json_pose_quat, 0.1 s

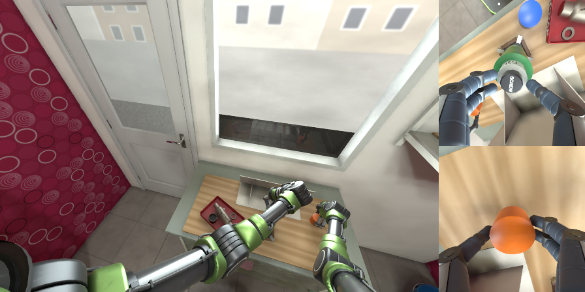R 576 -543 78, 0 0 -100, -93 36 0, 52, tips 0 -35 146, 12 34 146, -12 34 147. L 516 -236 256, -4 -4 -100, 73 69 -6, 43, tips 0 31 146, 12 -29 147, -12 -29 146. Base. Camera 119 3 1021, 75 6 -66, 8 -100 0
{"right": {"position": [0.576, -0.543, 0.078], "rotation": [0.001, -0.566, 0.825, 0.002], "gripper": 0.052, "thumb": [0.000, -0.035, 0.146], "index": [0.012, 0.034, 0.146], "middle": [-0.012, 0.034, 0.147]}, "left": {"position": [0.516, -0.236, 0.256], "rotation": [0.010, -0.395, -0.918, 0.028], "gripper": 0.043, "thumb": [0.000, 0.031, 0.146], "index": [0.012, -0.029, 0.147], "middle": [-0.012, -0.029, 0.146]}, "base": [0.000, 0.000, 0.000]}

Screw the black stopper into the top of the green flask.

{"right": {"position": [0.576, -0.542, 0.078], "gripper": 0.037, "thumb": [0.000, -0.021, 0.143], "index": [0.012, 0.022, 0.144], "middle": [-0.012, 0.023, 0.145]}, "left": {"position": [0.517, -0.234, 0.256], "rotation": [0.007, -0.196, -0.980, 0.025], "gripper": 0.042, "thumb": [0.000, 0.030, 0.146], "index": [0.012, -0.029, 0.146], "middle": [-0.012, -0.030, 0.146]}}
